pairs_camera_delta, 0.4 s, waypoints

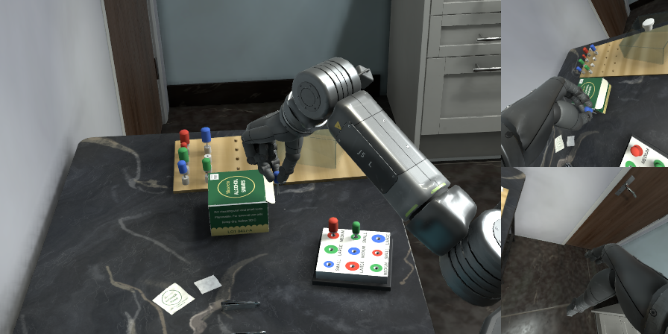R 281 -384 1587, 6 84 54, -88 -21 42, 96, tips 15 -12 123, 21 106 124, 4 106 125, -13 107 122, -28 104 102. L 42 10 1213, 1 83 55, 70 39 -60, 3, tips 15 -38 124, 24 -57 125, 6 -54 126, -10 -42 56, -22 -42 51. Camera 796, -5 -84 -55

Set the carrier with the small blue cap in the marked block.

R: position x=+0 y=+0 z=+0 | L: position x=+58 y=+62 z=-64 rotation rx=+0.9 ry=+0.6 rz=-0.1 grip=-3 thumb thumb_x=+1 thumb_y=-10 thumb_z=-4 index index_x=-1 index_y=+6 index_z=-2 middle middle_x=+0 middle_y=+5 middle_z=-2 ring ring_x=+0 ring_y=+0 ring_z=+0 little little_x=+1 little_y=+1 little_z=+1
